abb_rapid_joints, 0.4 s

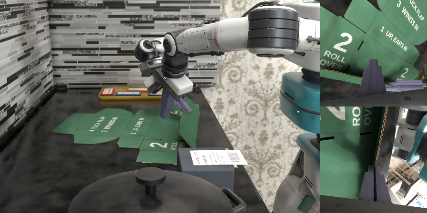R joints 82 36 -91 71 -51 94 -38, 426 -127 918, -53 46 -71, -75 12 65, 2. L joints 101 31 -105 96 -72 50 -88, 501 -1 951, 11 -50 -86, 51 -71 48, 0. Torso joints 354. Base. Camera 539 1078 1291, -2 -96 -28, -100 2 0
T_ROB_R: MoveAbsJ [82.1,35.6,-91.0,71.3,-50.7,93.7,-38.4], vmax, fine, tool0;
T_ROB_R: g_MoveTo 2.3;
T_ROB_L: MoveAbsJ [100.8,30.7,-105.1,96.2,-72.4,50.2,-88.0], vmax, fine, tool0;
T_ROB_L: g_MoveTo 0.0;
Set_torso [353.8];
Set_base [0.0,0.0,0.0];

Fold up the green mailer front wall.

T_ROB_R: MoveAbsJ [89.3,51.5,-91.3,110.4,-72.3,72.5,-22.9], vmax, fine, tool0;
T_ROB_R: g_MoveTo 40.3;
T_ROB_L: MoveAbsJ [100.7,30.6,-105.1,96.1,-72.4,50.2,-88.1], vmax, fine, tool0;
